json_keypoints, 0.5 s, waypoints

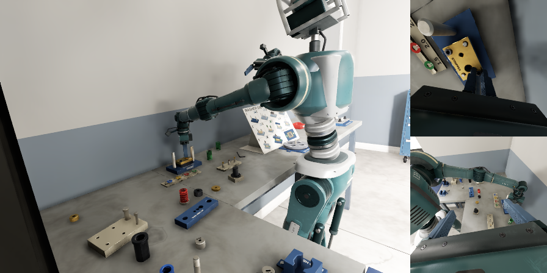R 358 -106 467, -5 90 -44, 99 11 11, 110. L 627 198 64, 0 0 -100, 81 -59 0, 12. Base. Camera -344 925 461, 72 -65 -24, -69 -72 -8
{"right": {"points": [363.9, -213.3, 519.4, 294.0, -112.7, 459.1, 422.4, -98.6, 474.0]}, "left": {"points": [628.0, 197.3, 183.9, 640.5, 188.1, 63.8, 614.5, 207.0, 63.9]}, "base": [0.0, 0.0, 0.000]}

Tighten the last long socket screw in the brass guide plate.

{"right": {"points": [364.1, -213.1, 519.3, 294.2, -112.6, 459.1, 422.6, -98.5, 473.9]}, "left": {"points": [628.4, 197.8, 183.9, 626.1, 188.5, 63.8, 630.1, 208.1, 63.9]}, "base": [0.0, -0.1, 0.000]}
